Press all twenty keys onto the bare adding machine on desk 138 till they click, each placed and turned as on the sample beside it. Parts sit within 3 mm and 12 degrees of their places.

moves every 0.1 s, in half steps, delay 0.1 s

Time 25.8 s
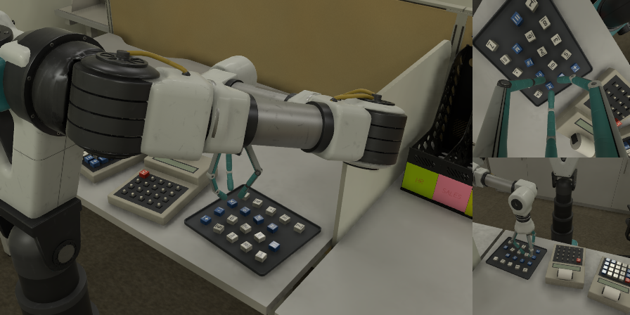C533 R506694498500600500408500540029t500479699i518510699m482510699e553606419

R560530471499514498500
R535526484
R516518490
hold
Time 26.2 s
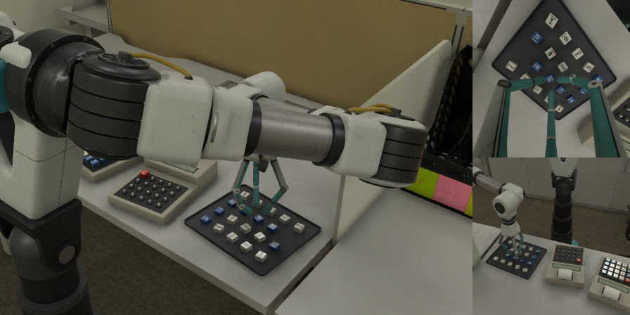C533 R516700493500600500411500546029t500479699i518510699m482510699e555607413

R499502498
hold
hold
R496508501
R496516501500502500500
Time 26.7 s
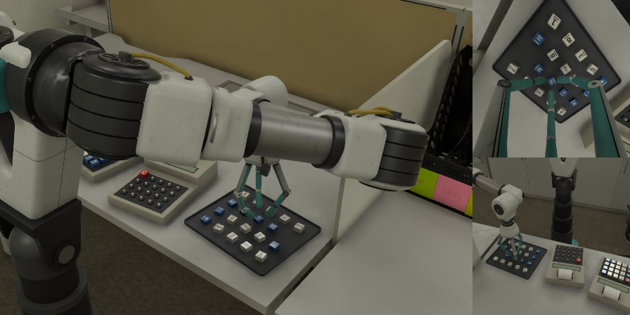C533 R517701492501600500411501546029t500479699i518510699m482510699e555608412

R496522499
R497520499t500502500i498499500m502499500
R497516499t500504500i496498500m504498500
R497510499t500504500i496498500
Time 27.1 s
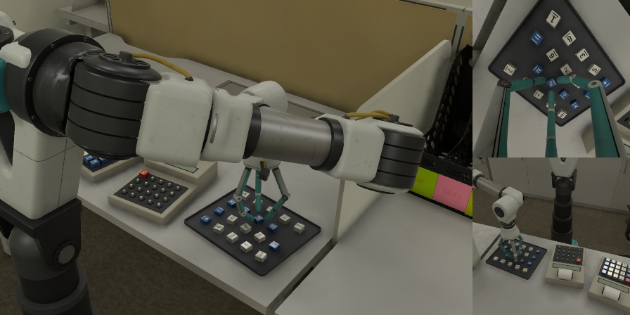C533 R516704492500600500412501547027t500480699i517510699m483510699e554610413

Rt500504500i496498500m504498500
Rt500499500i499500500m500499500
Rt500503499i496498498m504497498
hold
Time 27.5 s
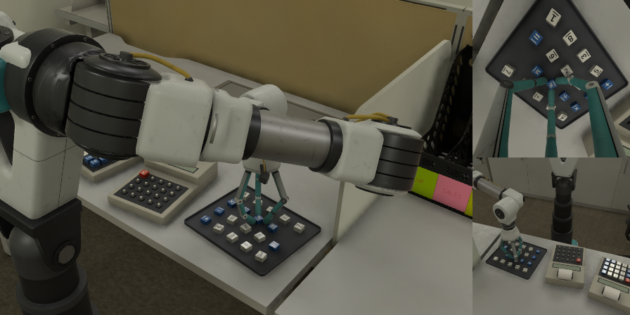C533 R516705492500600500412501547022t500482699i514508700m485509700e554610413

Rt500504499i497498499m504498499
hold
hold
R492484503500498500500m504497499
